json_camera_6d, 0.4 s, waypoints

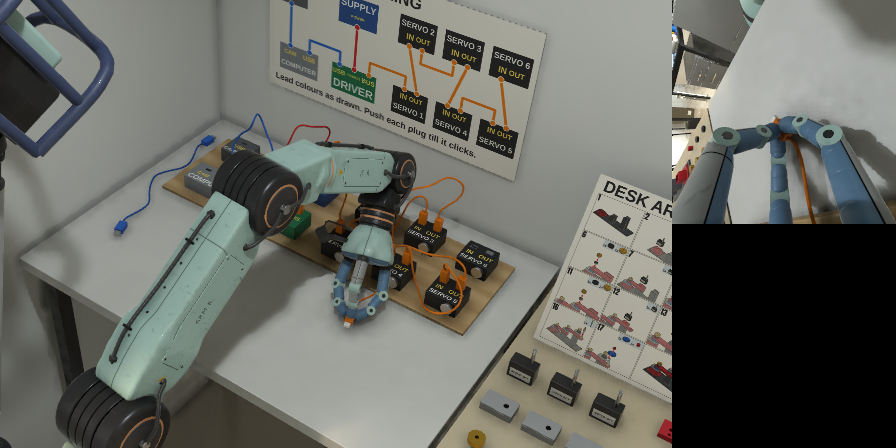R 29 150 1588, -25 96 -9, 16 14 98, 9, tips 0 -13 143, 13 -5 144, -10 -3 144. Base. Camera 1152, 5 -77 -64
{"arm": {"position": [0.029, 0.150, 1.588], "rotation": [-0.955, -0.229, 0.189, 0.161, 0.136, 0.978], "gripper": 0.009, "thumb": [0.000, -0.013, 0.143], "index": [0.013, -0.005, 0.144], "middle": [-0.010, -0.003, 0.144]}, "base": [0.000, 0.000, 0.000]}

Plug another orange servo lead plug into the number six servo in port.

{"arm": {"position": [0.031, 0.133, 1.573], "rotation": [-0.955, -0.229, 0.190, 0.162, 0.136, 0.977], "gripper": 0.018, "thumb": [0.000, -0.002, 0.137], "index": [-0.023, -0.011, 0.118], "middle": [0.022, -0.011, 0.119]}, "base": [0.000, 0.000, 0.000]}
